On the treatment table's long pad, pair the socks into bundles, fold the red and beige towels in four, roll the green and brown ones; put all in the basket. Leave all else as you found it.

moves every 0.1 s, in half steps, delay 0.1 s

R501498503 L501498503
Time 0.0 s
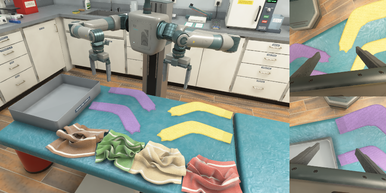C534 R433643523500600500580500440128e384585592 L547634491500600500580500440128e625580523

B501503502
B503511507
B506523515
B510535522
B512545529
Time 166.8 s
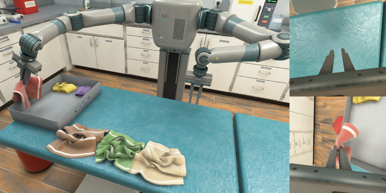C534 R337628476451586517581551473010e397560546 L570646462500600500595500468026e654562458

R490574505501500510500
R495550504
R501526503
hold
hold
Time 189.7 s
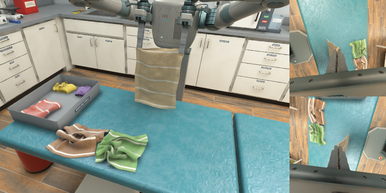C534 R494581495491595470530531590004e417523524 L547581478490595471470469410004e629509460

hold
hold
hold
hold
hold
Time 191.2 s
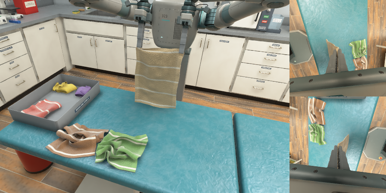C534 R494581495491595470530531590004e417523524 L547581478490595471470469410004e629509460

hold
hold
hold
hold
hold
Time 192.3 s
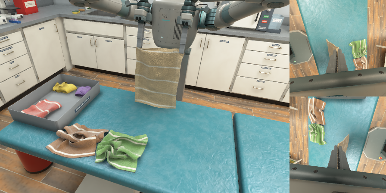C534 R494581495491595470530531590004e417523524 L547581478490595471470469410004e629509460

hold
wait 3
R501500503 L502500501
R497512501 L504512498
R493526496 L504528491
R487540480499500502500 L498542477497500501500
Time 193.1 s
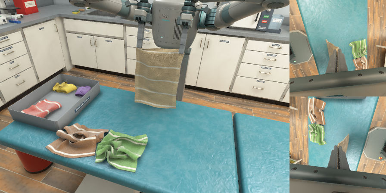C534 R494583495491595470530531590004e417524524 L547583477490595471470469410004e629511460

R483548463496500502500 L492550461494500501500
R479552448493500503500 L484552447493500503500
R477554440491500503500 L483554439492500502500
R476554437491500503500 L482554436492500502500
R476556437491502503500 L482556436492500502500
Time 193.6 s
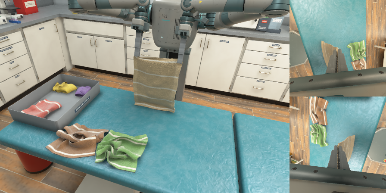C534 R491593485490594467529535589004e415534523 L544593467489594467471466411004e629520456

R478556438492500505500 L481556438491500503500e499550483
R478558438492500505500 L481558438e498546484
R478560438493500503500 L483558439491500503500
R477560440493500503500 L483558439
R479560441492502502500 L481560440492502502500
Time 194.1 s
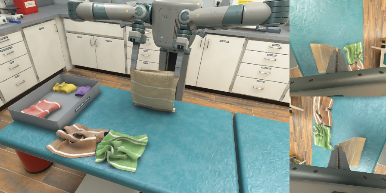C534 R486604473488592463529539588004e413544522 L540605455488592463472461412004e628529453

R479562441491500503500 L481560440492502502500
R478562443 L483562441492500502500
R479562441492500505500e500542496 L483560441491500503500
R478562443492502505500e500540496 L483560441491500503500
R480562442491502503500e503540495 L481560440e495536492
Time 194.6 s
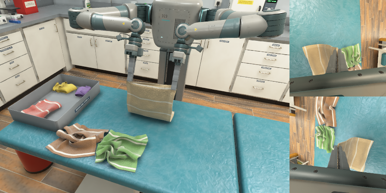C534 R482617461487590459528543586004e413553521 L536617443486590459472457414004e626539450

R480562442 L483562441492500502500e487546491
R480562442492500502500 L483562439492500502500
R479562441492500505500 L483562441491500503500
R479562444491500503500 L483562441
R482554450 L487554451492500502500
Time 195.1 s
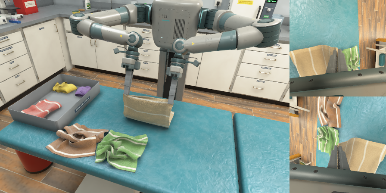C534 R479629449485588455528547584004e414560520 L532630431485588455473453416004e623548449

R485544461493500503500 L488542459
R489528476 L493526474494500501500
R493514488
hold
hold
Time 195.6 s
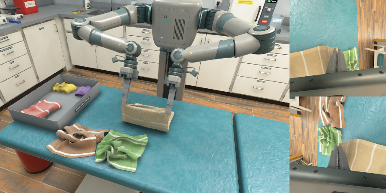C534 R477635444485587453527550583004e415564520 L531636426484587453473451417004e622552448

hold
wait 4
R494498491 L499498490
R491500480 L496498481
R490502472 L492500471
R487502468 L490500467
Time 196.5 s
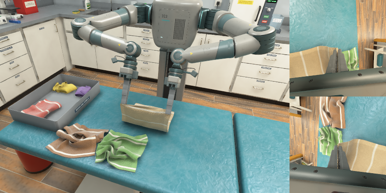C534 R476636442485587453527550582004e416565519 L530636424484587453473451417004e621553448

R487502468 L490500465
R489502469 L490500467
R493500478 L494498477
hold
L500496496
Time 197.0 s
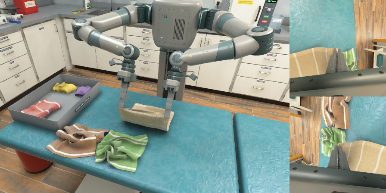C534 R474637437485587453527549583004e417565518 L528637419485587453473451417004e620553448

hold
hold
hold
R494498487 L497496486497500501500
R490496475497500501500 L493496474e487496499
R486494462496500502500 L489494462496500502500
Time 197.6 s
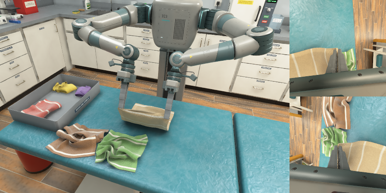C534 R474636434485587453527550582004e417565517 L527637416484587453473450418004e619553448

R484494459 L487492458494500501500
R485492457493502503500 L488492456494500501500
R486492460 L488492459494500501500
R490494472 L492492468
R494496484 L496494483
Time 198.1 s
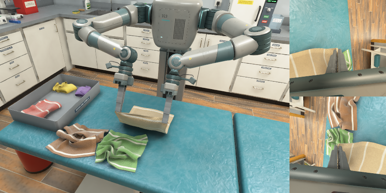C534 R471636426484585450527552581004e419565516 L525636408484586451473448419004e617553448

hold
R498496499
hold
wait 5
R504496517499500502500 L505494515497500501500
R507494533497500501500 L509492530
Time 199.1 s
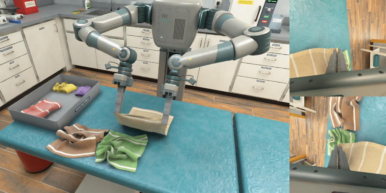C534 R471636425484585450527553581004e419565516 L524636407483585450473448419004e617553448

R513492554496500502500 L515490550496500502500
R516490570496500502500e481500519 L521490564494500501500
R520492580496500502500e481498519 L523492575494500501500
R521494582493500503500e484504518 L524496577494500501500
R521502582492500505500e484512518 L523502579492500502500
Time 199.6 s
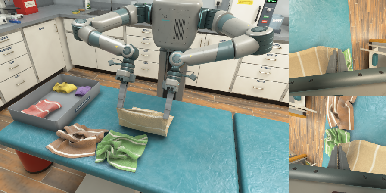C534 R474634437483584448526555579004e415565520 L527635418482584448474445421004e621553448

R521512582490502505500e487524516 L523510579489500502500
R521522582488502504500e490532515 L523520579486500503500
R520530580487502506500 L523528579485500505500
R519534577487500506500 L522534576485500505500e493546500
R520540575487500506500 L521538573488500504500e490548501
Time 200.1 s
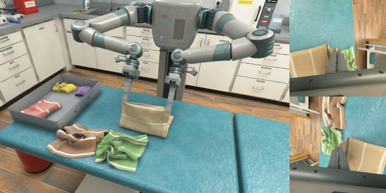C534 R478638452481579442525561575004e413571523 L532638433480579442475439425004e622559448

R520544572488500504500 L521542571488500504500e484554502
R519548570488502504500 L522548569488500504500
R519554567488502504500 L520552565488500504500
R518556564488500504500 L519556562488500504500
R517560561490500505500 L519558560489498502500
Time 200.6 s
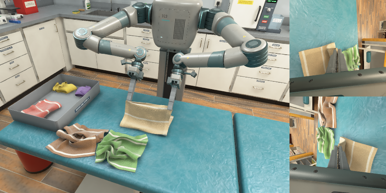C534 R482647466479573435523568570004e415583525 L536647447478573436477432430004e619571449

R516562560491500503500 L518562557489498502500
R515566557492502505500e520568513 L517564554e478572512
R515568555493502503500e520566513 L517566551492500502500e480570516
R513570549493502503500e522564514 L516568549
R512570544494502501500e520562517 L515570543493502500500
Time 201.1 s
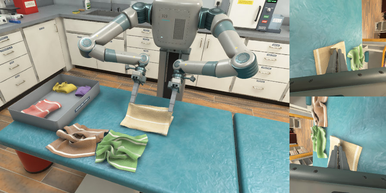C534 R486660477478569431522572566004e419597527 L539660457477569431479428434004e615586452

R509564537e517554518 L512564536
R508554529496502500500e514544516 L510554528
R504536519e510528511 L508536517497502498500
Re506516506
hold
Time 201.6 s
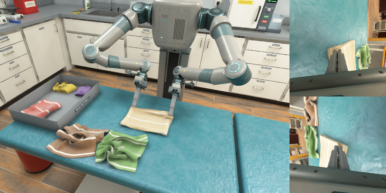C534 R487670482477567430523574563004e421604530 L541670463476567430478426436004e613594455

hold
hold
hold
R499498502499500502515 L500498500500500500514
L500496500
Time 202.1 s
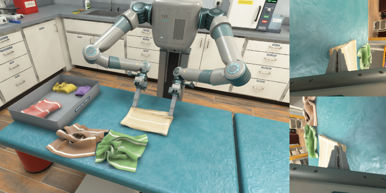C534 R488671483477567429523574563005e421605530 L541671463476567430477426437004e613595455

L500496500
hold
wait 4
R507496522 L507496522
R513492539501502498500 L513494539500498500500
R516488549505504496500 L516488549506496502500
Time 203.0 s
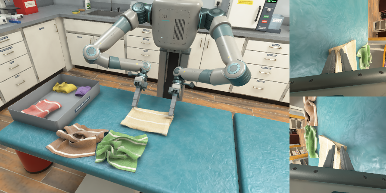C534 R487671483477567429522575563019e421606530 L541671464476567430477426437018e613595455

R513482542508510491500 L517482544512490503500
R509474527514516483500 L515472529522482507500
R504466512518522476500 L515466514530476510500e535476494
R501458503522524474500 L516458505533474512500e547462490
R500456500523526472500 L519456500535472513500e554454490
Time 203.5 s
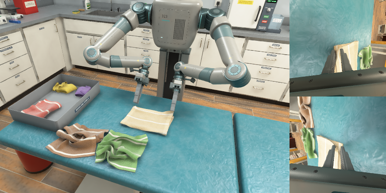C534 R490667490477573435533568565019e421607532 L544667471480573435485432428018e615597456

R501454498524526470500 L520456499536472514500
R501456498524526470500e474458500 L521456497536470514500
R499458494521530471500e481462497 L520460494535468513500
R498462492519534474500 L519466493531466511500
R495468485520538477500 L519470486528462509500
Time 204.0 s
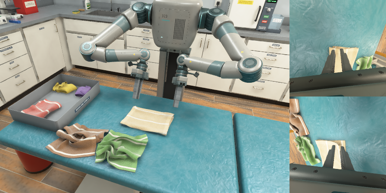C534 R489658489484587453559547566019e417599532 L549658470485587453508453412018e629587454

R492470476520538477500 L517472480526462507500
R487472468519538479500 L519474474525460509500
R485474461519540479500 L518476471525460509500
R483474456519540479500 L520478465525460509500
R483476453519538479500 L519480463525462509500
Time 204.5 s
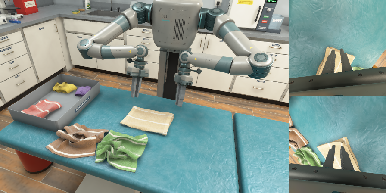C534 R488653485487594467579530554019e416596531 L552654466490593465532469410018e635583455

R483478456515534481500 L517482463522466507500
R486484462513528484500 L515486469517474506500
R491488477507518490500 L508490481511482505500
R496494488 L505496492
L501498498502496501500
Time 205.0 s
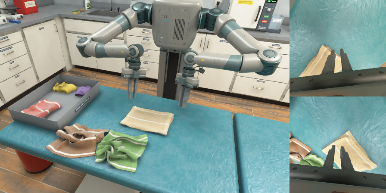C534 R484650476493598480592514537019e415594530 L555651459492597477552484416018e643580456

hold
hold
R505500484502508497526 L496500502501494503526
R514500464505518496500 L492502505501486506500
R524500437509530494500 L487506506502476511500
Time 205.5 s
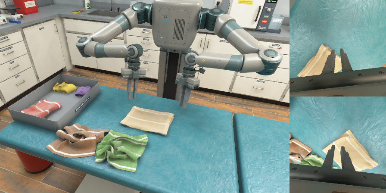C534 R484650475493598480593513535036e415594529 L555651459492597477554485417018e643580457

R535500420510538492500 L484510506503468514500
R543500411511544490500e571500431 L483512508504462517500
R549502413511546490500 L481514507502460518500
R555502419511546490500 L480514509502460518500e499528509
R559502427511546490500 L480514509504460519500
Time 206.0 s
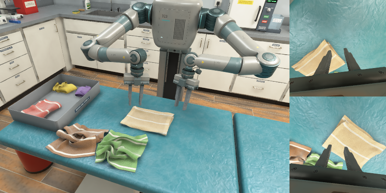C534 R492651458495599490599505508045e430594515 L552654460487597477573493432044e643586458

R567504434509540494500 L478514507504464517500
R574508441508532498500 L478516507503470514500
R583514446505526503500 L478516505502474511500
R590518449505522508500 L478516505502476511500
R594524451505518508500 L478516505502478511500
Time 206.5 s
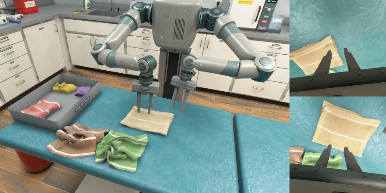C534 R504652446497600497599503486045e444595506 L548657461483596476586502449044e642591459

R594528454503518509500 L477518506502478511500
R589534458505518508500 L478522505502480508500
R583540463505518508500 L481526504502480508500
R571550472503514507500 L483534504500482507500
R558558480501510506500 L485542505501486506500
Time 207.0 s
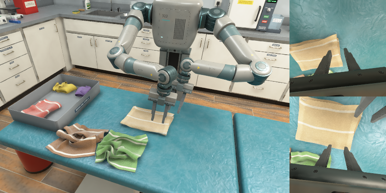C534 R522658436491600503596510473045e469595496 L544661461481595475592509462044e639596461

R542560487 L488548504e493528510
R529556492 L492546502
R515538495 L494534501
R507522500
hold
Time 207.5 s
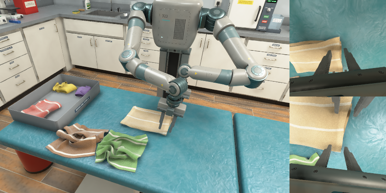C534 R531670433488599504594512469045e483599495 L542670461480595475594511468044e638602463

hold
hold
hold
R499508502 L499508502
R499518502 L499516502
R498528503e509506501 L499524502
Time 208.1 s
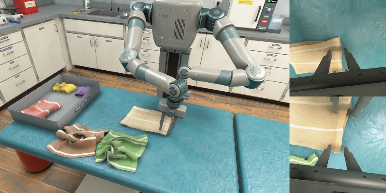C534 R531671433489599504594512469045e483599495 L542671461480595475594512468044e638603463

R499528502 L500524504
R499520502 L500518504
hold
hold
L499504502500500500500
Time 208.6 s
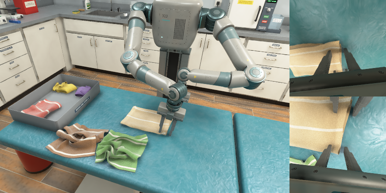C534 R531675433488599504594512469045e484600495 L542674461480595474594512468044e638605464

hold
hold
R495506504500500500492 L495504504500500500492
R490506505 L490504505
R486506507500500500492 L487504506500500500492
R483504508 L484504506
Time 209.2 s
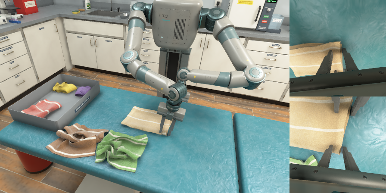C534 R530675433488599504594512469032e483600495 L541674462479594474594512468029e638605464

R486504507500502500492 L490504505500500500492
L492504505
R495506504500500500492 L498506503501500498492
R496506502500500500500
R496506502500500500493 L501506503501500498495
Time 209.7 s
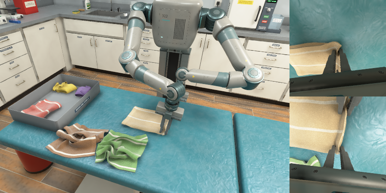C534 R529675434488599504594512469018e482600496 L539674462479594474594512468013e636606464

hold
R499506502501500498495 L501506503501500498497
hold
R499508502499500497497
R499508502498500499500
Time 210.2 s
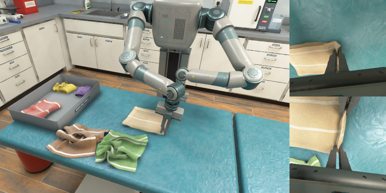C534 R529675434488599504594513469008e482600495 L539674462479594474594512468007e636606464

L502506504501500498497
hold
R499508502500500500497
hold
hold
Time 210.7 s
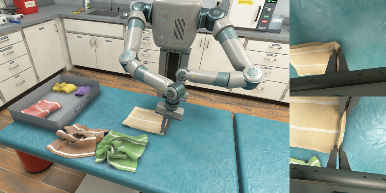C534 R529675434488599504594513468007e482600496 L539674462479594474594512468006e636606464

R497494501499500497500 L501494503499500497500
R496480502 L498480503
R491460503499500494500 L494460506499500494500
R485442505 L487444508e472472477
R478434507497500493500 L481436511499498494500
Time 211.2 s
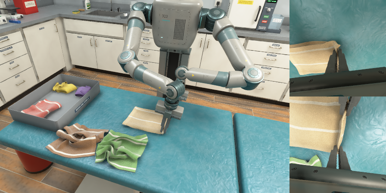C534 R528672434489599504594512468007e480600495 L539671462480595474594511468006e635605463

R475436510497500493500 L475438513499498494500
R469440511495500490500 L471444512498500489500
R464444512495500485500 L465448513495500485500
R455448514493500481500e415496521 L458452518493500481500
R446452517493500478500e406498527 L449454520494500480500
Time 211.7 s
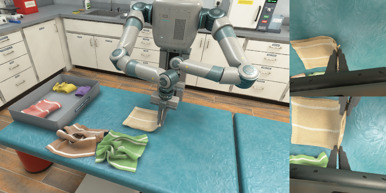C534 R522660436497600501595503468007e466598497 L532659464487595472595503468006e621599458

R438456519493500478500 L444458521494500477500e375466476
R435458520493500478500 L438460522494500477500e370442473
R434466521493500478500 L437468524494500477500e365428477
R434472521493500478500 L436474525494500477500e365422484
R433482523492500476500 L439484525494500477500e366424494
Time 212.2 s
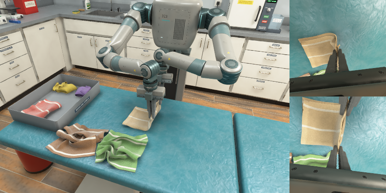C534 R512653440510599497594490468007e451598503 L522652467500595468594489468006e601592454

R434490521491500473500 L439492525492500476500e366430504
R432502520490500472500 L440504523493500474500e362430515
R432510520491500470500 L437512524491500473500e357428526
R432518520489500469500 L438518522491500473500e354428539
R434522521489500469500 L438524522491500473500e360434547
